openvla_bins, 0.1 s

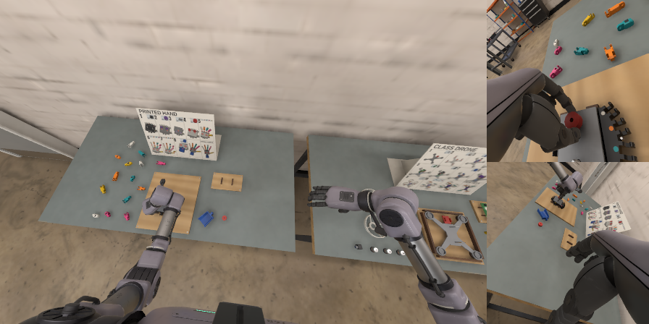R 318 172 628, 0 39 92, -96 -26 11, 96, tips 15 -12 123, 26 105 124, 5 106 125, -16 106 122, -40 102 103. L -458 232 874, 0 40 92, 97 -23 10, 9, tips 14 -29 124, 22 -63 126, 5 -43 66, -11 -40 58, -27 -38 54. Base. Camera 944, 0 -39 -92

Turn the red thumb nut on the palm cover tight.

128 128 128 128 128 128 255 128 128 128 128 128 128 128 128 128 128 128 128 128 128 128 128 128 128 127 144 167 0 128 128 128 128 128 128 128 128 128 128 128 128 128 128 128 128 128 128
